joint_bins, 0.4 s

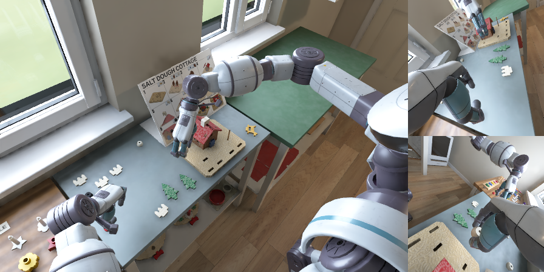R joints 114 26 -92 90 115 -61 -55, 687 90 109, -1 1 -100, -34 94 1, 30, tips 21 33 153, 30 81 155, 6 84 154. L joints 56 68 -24 102 94 -68 -40, 665 425 77, 0 0 -100, -56 83 0, 22, tips 24 -28 133, 25 -88 136, 9 -54 93. Torso joints 393. Base. Camera 226 533 926, 42 -50 -75, -72 -69 6

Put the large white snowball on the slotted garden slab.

138 160 133 153 137 120 129 31 128 126 128 128 129 128 128 128 128 126 121 127 101 135 124 91 48 128 128 128 128 128 128 128 128 128 128 128 128 128
